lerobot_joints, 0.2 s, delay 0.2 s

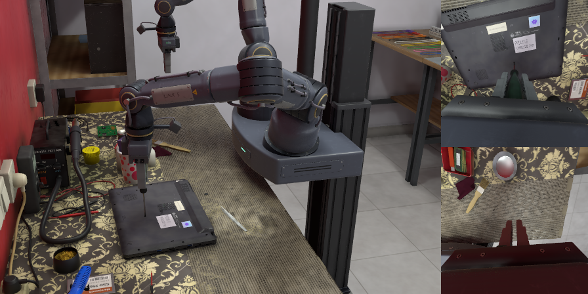R joints 0 3 -23 112 -20 59 -13, 342 -377 232, 0 0 -100, 0 -100 0, 8. L joints 43 53 60 94 -68 76 -155, 500 261 127, 0 0 -100, 20 98 0, 26. Torso joints 499. Base. Camera 588 1452 747, -22 -89 -41, -97 23 1
{"right_j1.pos": -0.2, "right_j2.pos": 3.1, "right_j3.pos": -22.8, "right_j4.pos": 111.5, "right_j5.pos": -20.0, "right_j6.pos": 59.3, "right_j7.pos": -13.4, "right_grip.pos": 7, "left_j1.pos": 42.8, "left_j2.pos": 52.6, "left_j3.pos": 60.0, "left_j4.pos": 93.6, "left_j5.pos": -67.6, "left_j6.pos": 75.5, "left_j7.pos": -154.5, "left_grip.pos": 24, "t1.pos": 498.6, "forward.pos": 0.0, "left.pos": 0.0, "turn_left.pos": 0.0}

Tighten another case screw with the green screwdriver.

{"right_j1.pos": -0.3, "right_j2.pos": 2.9, "right_j3.pos": -22.8, "right_j4.pos": 111.4, "right_j5.pos": -20.0, "right_j6.pos": 59.6, "right_j7.pos": -13.4, "right_grip.pos": 8, "left_j1.pos": 40.3, "left_j2.pos": 49.2, "left_j3.pos": 55.0, "left_j4.pos": 93.3, "left_j5.pos": -63.1, "left_j6.pos": 72.5, "left_j7.pos": -117.1, "left_grip.pos": 0, "t1.pos": 497.1, "forward.pos": -0.1, "left.pos": 0.0, "turn_left.pos": 0.0}
